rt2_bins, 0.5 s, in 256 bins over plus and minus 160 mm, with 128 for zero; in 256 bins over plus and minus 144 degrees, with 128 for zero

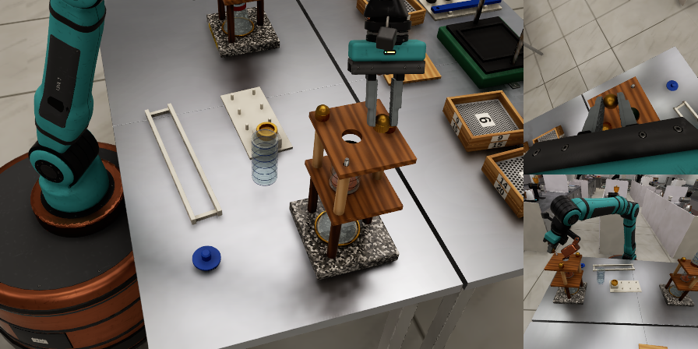R 418 -712 376, -29 -41 -87, -82 58 0, 24. Base. Camera -143 -1150 1008, 39 54 -75, 81 -59 0

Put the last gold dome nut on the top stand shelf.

0 101 133 104 128 128 128 225 128 128 128
